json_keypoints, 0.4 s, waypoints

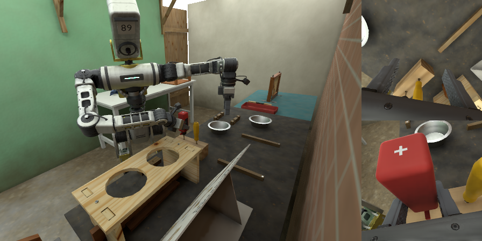R 248 225 151, -45 68 -57, 83 55 0, 42. L 370 410 262, 0 0 -100, 88 -48 -1, 72. Base. Camera 1041 -51 561, -87 29 -40, 33 94 -4
{"right": {"points": [302.5, 142.7, 220.0, 222.6, 207.7, 151.1, 274.1, 241.9, 151.2]}, "left": {"points": [370.1, 409.6, 382.2, 409.9, 387.8, 262.0, 329.2, 431.7, 262.4]}, "base": [0.0, 0.0, 0.000]}

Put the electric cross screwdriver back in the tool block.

{"right": {"points": [302.0, 142.4, 211.6, 213.3, 201.2, 142.1, 283.5, 247.7, 142.8]}, "left": {"points": [370.1, 409.5, 382.2, 409.9, 387.7, 262.0, 329.2, 431.7, 262.4]}}
